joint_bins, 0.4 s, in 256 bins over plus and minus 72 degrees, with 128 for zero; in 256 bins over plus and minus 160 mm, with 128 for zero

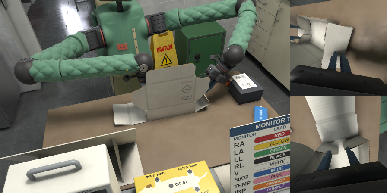R joints 108 37 -95 112 104 -89 -7, 687 -63 82, 2 0 -100, -99 15 -2, 46. L joints 116 56 -113 105 133 -66 29, 736 222 81, -9 -56 -82, 13 81 -57, 12. Torso joints 443. Base. Camera 1475 -289 832, -72 20 -67, 33 94 -8

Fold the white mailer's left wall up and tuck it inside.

129 128 127 128 128 129 128 107 128 128 127 128 129 128 128 28 128 128 128 128
